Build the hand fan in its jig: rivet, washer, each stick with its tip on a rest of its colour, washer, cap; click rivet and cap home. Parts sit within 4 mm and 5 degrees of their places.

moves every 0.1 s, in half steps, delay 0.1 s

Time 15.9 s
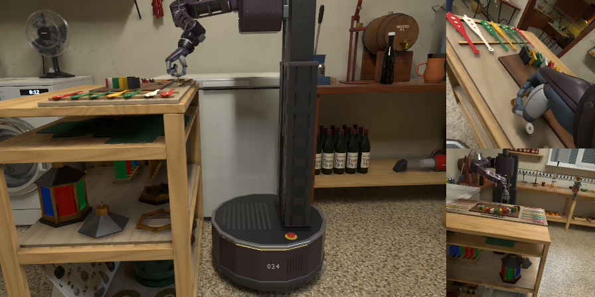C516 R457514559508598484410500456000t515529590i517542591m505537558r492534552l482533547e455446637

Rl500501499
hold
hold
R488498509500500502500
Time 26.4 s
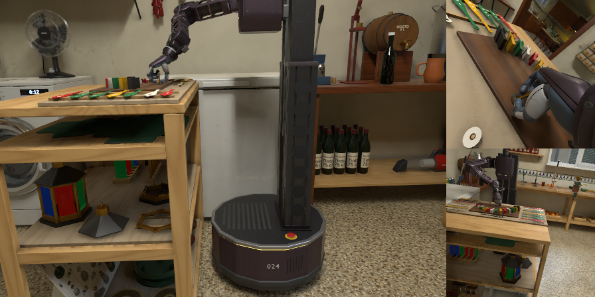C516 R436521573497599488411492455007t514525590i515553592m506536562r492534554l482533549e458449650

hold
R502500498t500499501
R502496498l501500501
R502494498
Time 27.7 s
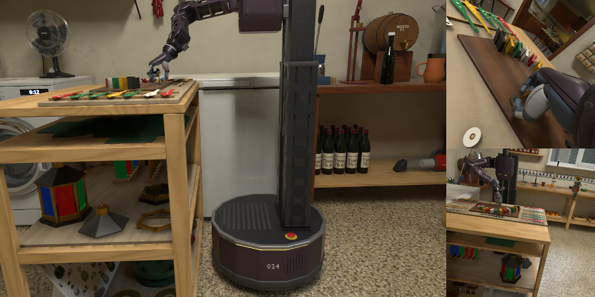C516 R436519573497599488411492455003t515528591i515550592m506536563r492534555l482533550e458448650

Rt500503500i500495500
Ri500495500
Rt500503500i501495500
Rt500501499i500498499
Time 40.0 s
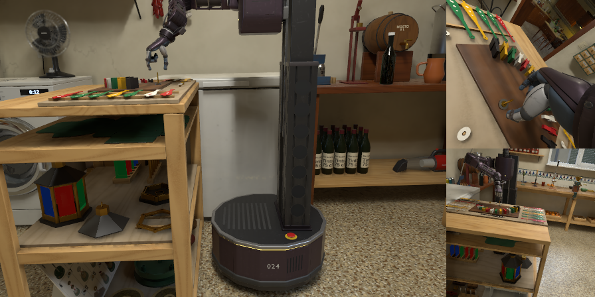C516 R436506574500600499410500456025t513512605i513562605m505537562r492533556l482532550e456434647

R502510498t500510500i500489500
R502512500t500509500i500495500
R502512500t500510500i500495500
R500512498t501511497i502487496m500500499r500500499l500500499
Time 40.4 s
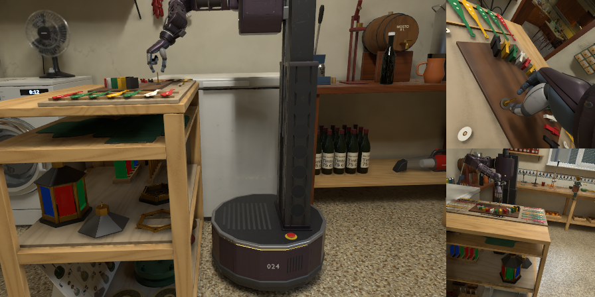C516 R436509574500600499410500456009t513524605i513554605m505537562r492533556l482532550e456436646

R500512498t500503500i500498500m501500500l500501500
R502514498t501513496i502487496m500500499l500500499
R504514498t503526488i505478488m500500498r500500498l500501498
R502512498t500504499i500497499m500500501r500501500l501500500
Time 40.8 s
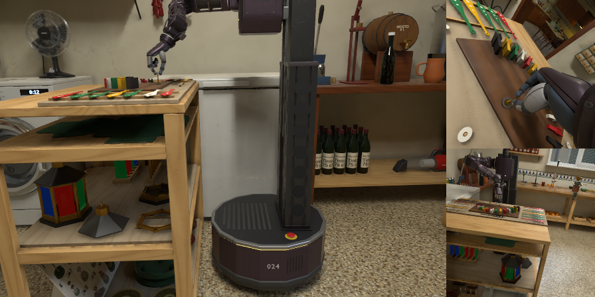C516 R436511574500600499410500456000t513533602i514544603m505537561r492534554l482533548e456438646

R502510500t499493502i498509502r500500501l500500501
R502512500t499492503i498511503
R502512498t499492502i498510502l500500501
R502508498t500498501i500503501
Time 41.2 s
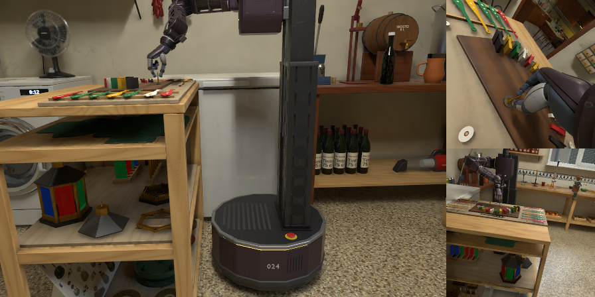C516 R436513574500600499410500456007t512525605i513554606m505537563r492534555l482533550e456440646

R502506498t500501500i500499500
hold
R500502498i500498500
hold
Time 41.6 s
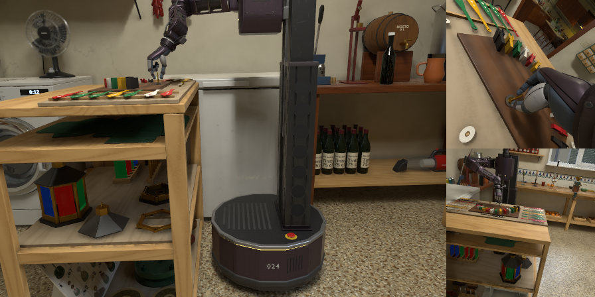C516 R436514574500600499410500456006t512526605i513553606m505537563r492533556l482533550e456440646

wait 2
Rt500506500i501494500
R504500498
Rt500506500i501493500
Rt500506499i500493499
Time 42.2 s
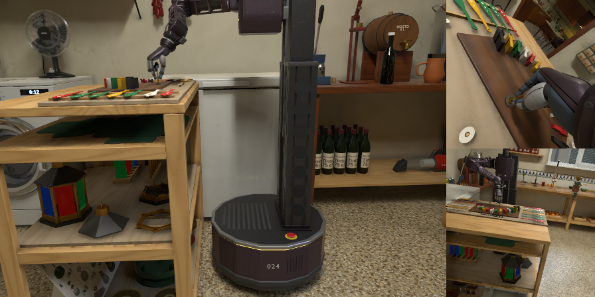C516 R436514574500600499410500456000t512532605i514547606m505537563r492533556l482533550e456441646

Rt500504499i500495499
Rt501510496i502489495m500500498r500500498l500500499
Rt502517493i503484492m500500497l500500498
Rt503519492i504482491r500500497l501500498
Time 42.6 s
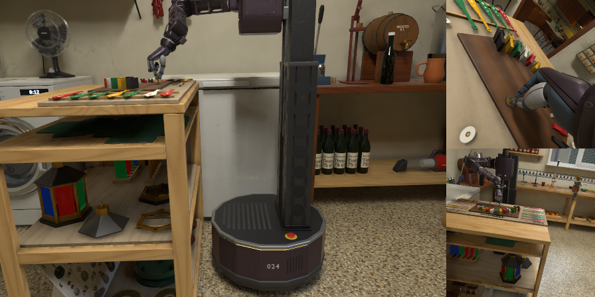C516 R436514574500600499410500456000t512533604i514545605m505537561r492534554l482533549e456441646

Ri503483492m500500497l501500498
Rm500500497r500500498l501500498
Rr500500498l500500498
Rm500500497r500500498l500500498
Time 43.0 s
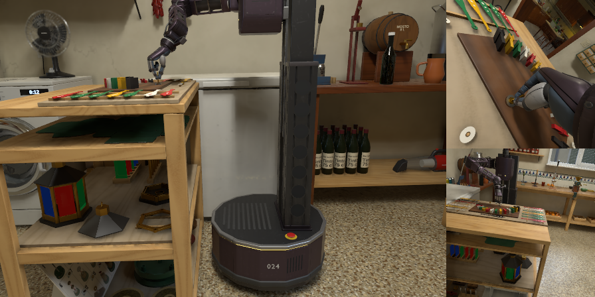C516 R436514574500600499410500456000t511534604i514544605m505537557r492533551l482533546e456441646

hold
Rt505518493m500500497r500500498l500500498
hold
Rt506522490i504480490r500501498l500501498
Rt507532482i507470481m500501499
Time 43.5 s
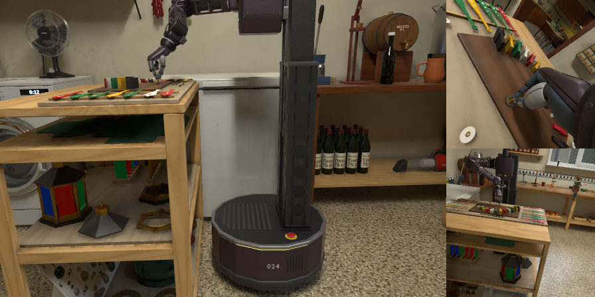C516 R436514574500600499410500456000t511534604i514544605m506537554r492533549l482533544e456441646

Rt508534479i508467478m500501499
R500502498i508467477r499501499l500501499
R502506498t510534479m500500499
R502510500t513529482
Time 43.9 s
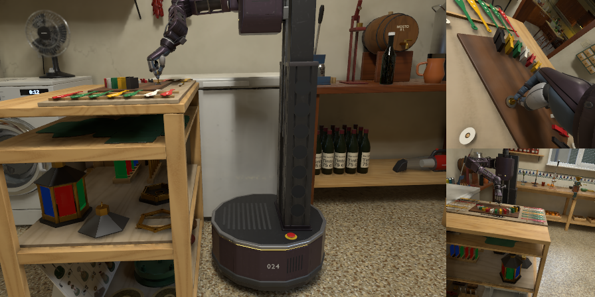C516 R436515573500600499410500455000t510551595i519520591m505539553r491535548l482535543e456441646

R504508500t507514491i502493495m500499500r500501499
R502510498i499501502
R502510498t507512493r500501499
R500510498i500499499
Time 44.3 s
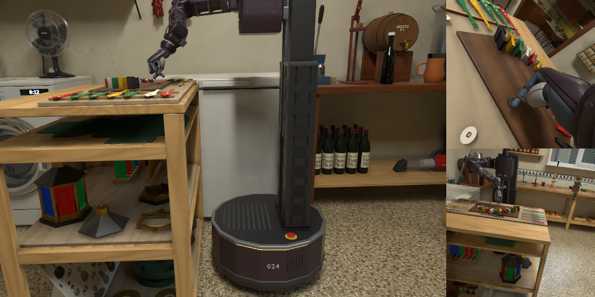C516 R436517574500600499410500456000t510552595i519519591m505540553r492536547l482535543e456443646

R502508498t506512492e500500496
Rt505512492m500498500
R502502498t504506497i499503503m500499499r500501499l500501499
Rt502498502i498510508m500501499r500501498
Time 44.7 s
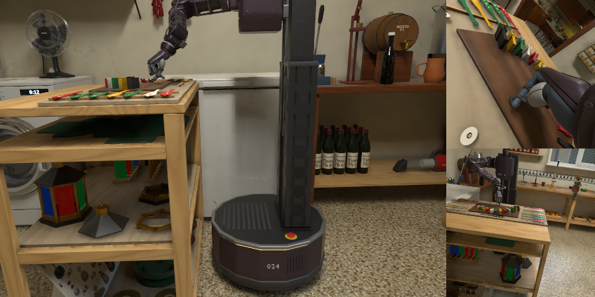C516 R436518574500600499410500456000t511552595i519519591m505540553r492536547l482535542e456443645

Rt501481508i496524514m500497507r500498506l501498505
Ri497523513m500496509r500497509l501497508
Rt501484506r500498509
Rt503489504
